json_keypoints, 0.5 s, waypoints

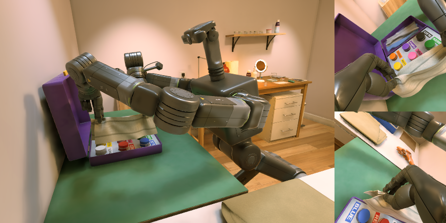R 408 25 198, 0 1 -100, 0 100 1, 0, tips 16 34 124, 24 47 125, 5 45 124, -10 43 56, -22 42 51. L 585 18 199, 0 0 -100, -1 100 0, 0, tips 17 -39 123, 24 -54 125, 7 -55 125, -10 -43 56, -22 -42 51. Base. Camera 541 753 440, -27 -91 -31, -95 30 -4
{"right": {"points": [408.0, 23.8, 318.1, 407.8, 14.5, 198.1, 407.8, 34.5, 198.2], "thumb": [16.0, 33.9, 123.9], "index": [24.1, 47.2, 124.7], "middle": [5.0, 44.5, 124.2], "ring": [-10.2, 42.8, 55.8], "little": [-21.9, 41.7, 50.9]}, "left": {"points": [584.9, 17.9, 318.7, 585.0, 27.6, 198.6, 585.1, 7.4, 198.7], "thumb": [17.3, -39.3, 123.1], "index": [24.0, -54.3, 125.1], "middle": [6.8, -54.7, 124.7], "ring": [-9.8, -43.1, 56.3], "little": [-21.8, -41.6, 51.1]}, "base": [0.0, 0.0, 0.000]}

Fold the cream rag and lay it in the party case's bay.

{"right": {"points": [409.2, -64.2, 318.2, 408.7, -73.7, 198.2, 408.6, -53.7, 198.3], "thumb": [17.8, 55.9, 115.8], "index": [19.7, 36.1, 120.0], "middle": [5.0, 36.1, 119.1], "ring": [-10.3, 42.9, 55.5], "little": [-21.3, 41.4, 51.4]}, "left": {"points": [585.3, -69.9, 318.5, 585.7, -60.5, 198.5, 585.9, -80.5, 198.5], "thumb": [17.3, -58.5, 115.0], "index": [21.6, -44.4, 120.9], "middle": [5.7, -45.5, 120.4], "ring": [-9.9, -43.3, 56.2], "little": [-21.5, -41.6, 51.0]}, "base": [-0.1, 0.0, 0.000]}
